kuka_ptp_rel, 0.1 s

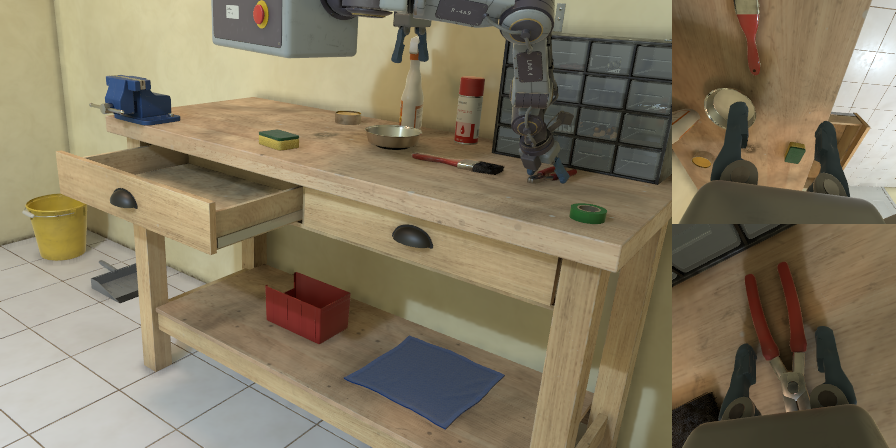R joints 86 45 46 83 9 19 118, 514 -293 895, 65 7 -76, 11 -99 0, 64. L joints 136 -8 66 98 51 -40 116, 308 -43 1126, 0 -1 -100, -100 -8 0, 72. Torso joints 592. Base. Camera -673 -1092 1244, 57 75 -34, 81 -59 4

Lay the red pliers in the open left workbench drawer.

R: PTP_REL {A1 -0.14, A2 -0.47, A3 0.15, A4 -0.87, A5 0.13, A6 -0.49, A7 0.17}
